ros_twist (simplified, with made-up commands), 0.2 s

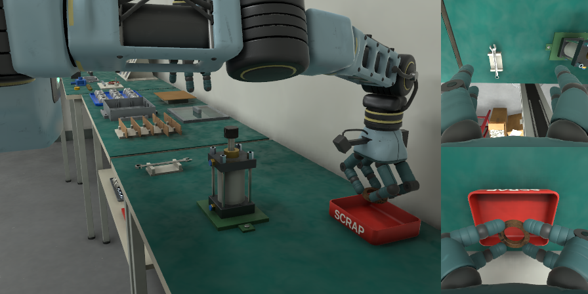R 622 -166 47, 0 0 -100, 0 100 0, 21, tips 19 -19 108, 19 18 108, -19 18 108, -19 -19 108. L 393 172 225, 0 0 -100, 0 -100 0, 112, tips 18 66 131, 19 -66 131, -19 -66 131, -19 66 131. Base. Camera 120 -714 359, 35 89 -29, 93 -36 -1

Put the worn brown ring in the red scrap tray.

right_twist: {linear: {x: 0.003, y: -0.001, z: -0.108}, angular: {x: 0.00, y: 0.00, z: 0.00}}
right_gripper: {position: 0.006}
right_thumb: {thumb_x: 0.000, thumb_y: 0.000, thumb_z: 0.000}
right_index: {index_x: 0.000, index_y: 0.000, index_z: 0.000}
right_middle: {middle_x: 0.000, middle_y: 0.000, middle_z: 0.000}
right_ring: {ring_x: 0.000, ring_y: 0.000, ring_z: 0.000}
left_twist: {linear: {x: 0.000, y: 0.000, z: 0.000}, angular: {x: 0.00, y: 0.00, z: 0.00}}
left_gripper: {position: 0.112}
left_thumb: {thumb_x: 0.000, thumb_y: 0.000, thumb_z: 0.000}
left_index: {index_x: 0.000, index_y: 0.000, index_z: 0.000}
left_middle: {middle_x: 0.000, middle_y: 0.000, middle_z: 0.000}
left_ring: {ring_x: 0.000, ring_y: 0.000, ring_z: 0.000}
cmd_vel: {linear: {x: 0.000, y: 0.000}, angular: {z: 0.00}}
